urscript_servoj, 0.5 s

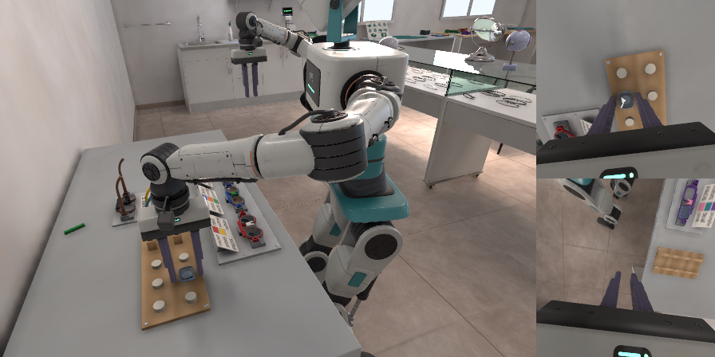R joints 132 82 -105 121 -70 109 -64, 319 -369 217, -1 0 -100, 96 29 -1, 22. L joints 100 63 -112 90 -85 77 -48, 479 395 31, 0 0 -100, 96 27 0, 46. Torso joints 367. Base. Camera 318 915 534, -4 -88 -48, -100 6 -3
servoj([2.3099, 1.4249, -1.8410, 2.1190, -1.2204, 1.9099, -1.1200]) # right
rq_move(210) # right
servoj([1.7528, 1.0908, -1.9528, 1.5774, -1.4864, 1.3521, -0.8356]) # left
rq_move(164) # left
set_torso([0.367])
set_base([0.000, 0.000, 0.0000])

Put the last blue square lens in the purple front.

servoj([2.3101, 1.4258, -1.8410, 2.1193, -1.2207, 1.9100, -1.1207]) # right
servoj([1.7647, 1.0915, -1.9460, 1.5811, -1.4822, 1.3694, -0.8330]) # left
rq_move(188) # left
set_base([0.000, 0.000, 0.0001])
